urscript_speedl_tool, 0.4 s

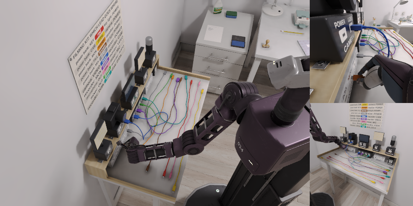R -156 1220 698, -59 77 24, 52 13 85, 0, tips 8 31 103, 13 50 106, 6 38 53, -9 36 47, -18 35 43. Base. Camera 2048, 0 78 62, 100 0 0

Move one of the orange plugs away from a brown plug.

speedl(in_tool([0.002, -0.005, -0.001, -0.15, 0.05, 0.00]), a=5)
rq_move(255)
set_thumb([0.004, -0.001, 0.000])
set_index([0.000, 0.000, 0.000])
set_middle([0.000, 0.000, 0.000])
set_ring([0.000, 0.000, 0.000])
set_little([0.000, 0.000, 0.000])
set_base([0.000, 0.000, 0.000])
